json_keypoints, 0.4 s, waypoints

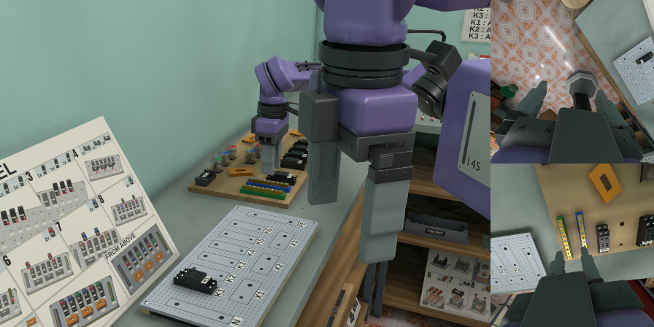R 375 -415 85, 1 1 -100, -62 -78 -1, 33. L 542 249 330, 0 0 -100, 0 -100 0, 94. Camera 743 604 549, -26 -88 -39, -96 29 1
{"right": {"points": [374.1, -415.6, 204.9, 392.0, -393.9, 85.3, 358.8, -435.7, 84.6]}, "left": {"points": [541.7, 248.8, 450.3, 541.6, 191.7, 330.3, 541.6, 305.7, 330.2]}}

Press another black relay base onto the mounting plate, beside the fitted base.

{"right": {"points": [275.9, -541.9, 200.1, 291.8, -520.7, 80.1, 259.2, -563.1, 80.2]}, "left": {"points": [541.6, 249.0, 450.2, 541.7, 192.0, 330.2, 541.7, 306.0, 330.2]}}
